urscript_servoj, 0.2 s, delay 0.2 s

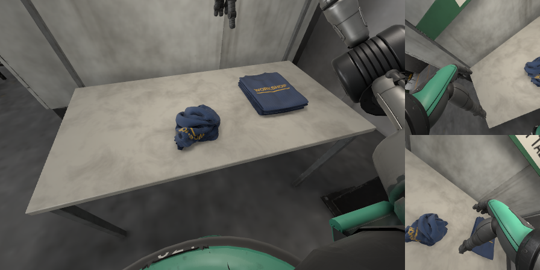R joints 87 36 -47 80 54 -97 29, 602 -222 464, 0 0 -100, 100 0 0, 96, tips 15 -12 123, 21 106 124, 4 106 125, -13 107 122, -28 104 102. L joints 107 40 -49 83 68 -113 33, 499 234 612, 0 0 -100, -100 0 0, 96, tips 15 12 123, 21 -106 124, 4 -106 125, -13 -107 122, -28 -104 102. Torso joints 343. Base. Head -15 48. Camera 94 -20 596, 62 -17 -77, -26 -97 1
servoj([1.5140, 0.6219, -0.8145, 1.3936, 0.9500, -1.6941, 0.5051]) # right
rq_move(0) # right
set_thumb([0.015, -0.012, 0.123]) # right
set_index([0.021, 0.106, 0.124]) # right
set_middle([0.004, 0.106, 0.125]) # right
set_ring([-0.013, 0.107, 0.122]) # right
set_little([-0.028, 0.104, 0.102]) # right
servoj([1.8746, 0.6902, -0.8492, 1.4474, 1.1891, -1.9775, 0.5693]) # left
rq_move(0) # left
set_thumb([0.015, 0.012, 0.123]) # left
set_index([0.021, -0.106, 0.124]) # left
set_middle([0.004, -0.106, 0.125]) # left
set_ring([-0.013, -0.107, 0.122]) # left
set_little([-0.028, -0.104, 0.102]) # left
set_torso([0.343])
set_base([0.000, 0.000, 0.0000])
set_head([-0.2606, 0.8379])

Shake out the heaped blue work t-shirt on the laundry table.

servoj([1.5129, 0.6279, -0.8113, 1.4081, 0.9528, -1.7002, 0.5106]) # right
servoj([1.8756, 0.6943, -0.8454, 1.4582, 1.1932, -1.9833, 0.5750]) # left
set_base([0.042, 0.000, 0.0009])
